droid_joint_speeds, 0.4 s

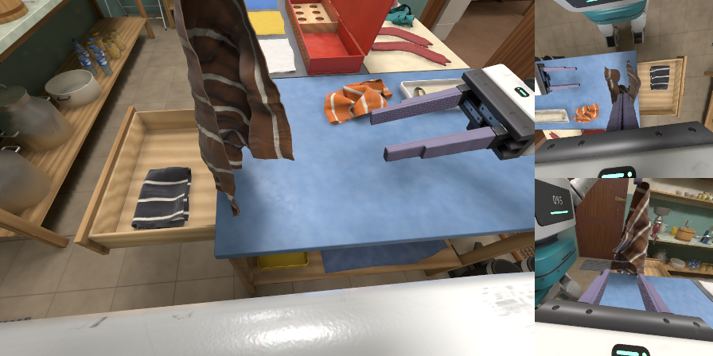R joints 62 92 -67 115 161 -61 -85, 364 -204 1013, 8 95 -31, 100 -8 0, 65. L joints 136 14 -86 71 129 -110 -110, 390 36 1222, 6 -9 -99, -4 99 -9, 1. Torso joints 292. Base. Head -5 56. Camera 141 -6 1249, 56 -5 -83, -9 -100 0

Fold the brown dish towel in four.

[-0.01, 0.00, -0.01, 0.00, 0.00, 0.00, -0.01, 0.49, 0.03, -0.09, -0.09, -0.12, 0.07, -0.05, 0.12, 1.00, 0.003, 0.000, 0.000, 0.000, 0.00, 0.00]
